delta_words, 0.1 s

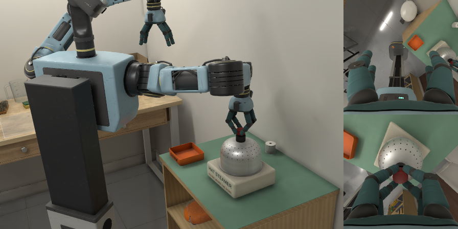R 218 589 1205, 0 100 0, 84 0 -54, 6, tips 20 -10 130, 19 12 131, -19 11 130, -19 -13 130. L -85 318 1546, 0 100 0, 91 0 -42, 112, tips 19 66 131, 19 -66 131, -19 -66 131, -19 66 131. Base. Camera 813, -3 39 92, 100 6 0

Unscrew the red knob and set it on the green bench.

R left 1 up 2 ccw 35 close 6t499508497i500485493m500487494r500514494 L left 1 tipaway 0 B500500500
